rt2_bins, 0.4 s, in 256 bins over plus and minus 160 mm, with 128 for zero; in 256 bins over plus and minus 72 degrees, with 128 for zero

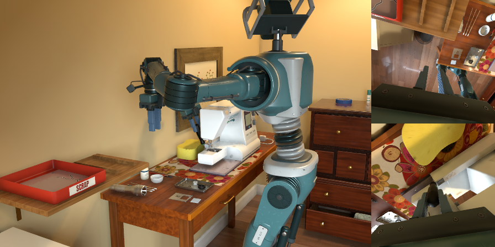R 518 -301 943, -29 -15 -95, -27 -93 23, 25. L 358 328 1095, 1 -1 -100, 1 -100 1, 24. Base. Camera -365 1397 1382, 48 -85 -21, -87 -49 -2

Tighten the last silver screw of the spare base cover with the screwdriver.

0 127 127 129 111 108 50 254 128 128 128 128 128 128 198 128 128 128
